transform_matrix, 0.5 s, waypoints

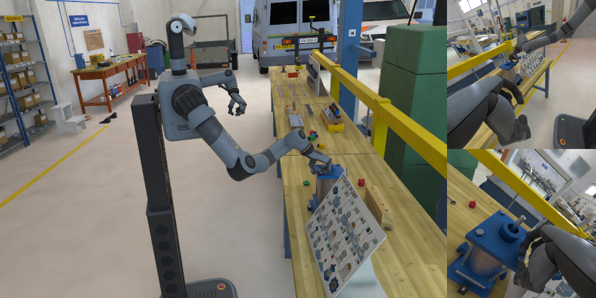R 635 -111 223, 7 -2 -100, 96 -26 7, 3, tips 17 31 108, 25 59 110, 6 44 75, -13 40 67. L 331 380 393, -33 -28 -90, -64 77 0, 10, tips 18 -28 108, 26 -65 109, 6 -44 74, -13 -40 67. Base. Camera 46 -1383 933, 11 92 -38, 99 -15 -7
right matrix: 0.266 0.962 0.066 0.635 0.964 -0.265 -0.022 -0.111 -0.003 0.069 -0.998 0.223; gripper: 0.003; thumb: 0.017 0.031 0.108; index: 0.025 0.059 0.110; middle: 0.006 0.044 0.075; ring: -0.013 0.040 0.067
left matrix: -0.691 -0.644 -0.329 0.331 -0.581 0.765 -0.278 0.380 0.431 -0.001 -0.903 0.393; gripper: 0.010; thumb: 0.018 -0.028 0.108; index: 0.026 -0.065 0.109; middle: 0.006 -0.044 0.074; ring: -0.013 -0.040 0.067
base: 0.000 0.000 0.000

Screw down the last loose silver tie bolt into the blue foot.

right matrix: 0.749 0.662 0.044 0.633 0.663 -0.747 -0.050 -0.111 0.000 0.066 -0.998 0.223; gripper: 0.000; thumb: 0.019 0.048 0.100; index: 0.024 0.043 0.100; middle: 0.006 0.044 0.069; ring: -0.013 0.040 0.061
left matrix: -0.697 -0.640 -0.324 0.331 -0.579 0.769 -0.271 0.380 0.422 -0.001 -0.907 0.393; gripper: 0.011; middle: 0.006 -0.044 0.073; ring: -0.013 -0.040 0.065
